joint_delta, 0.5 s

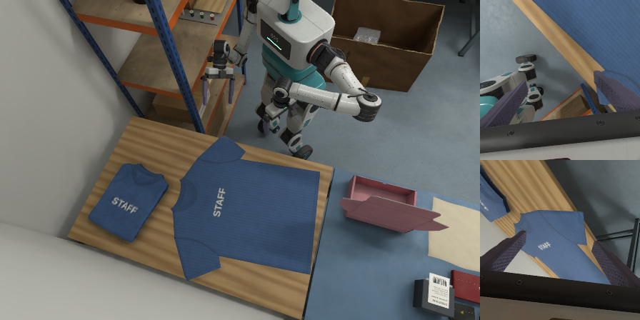R joints 21 3 -19 129 -155 106 -45, 459 -48 199, 49 44 -75, -87 25 -42, 128. L joints 129 66 -115 129 -71 89 -29, 333 264 258, 0 0 -100, 100 1 0, 128. Torso joints 389. Base. Camera 833 752 1397, -20 -36 -91, -80 60 -6

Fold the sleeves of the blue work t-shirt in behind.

R502499498500499501502500 L501502501501501502500500 B615517663
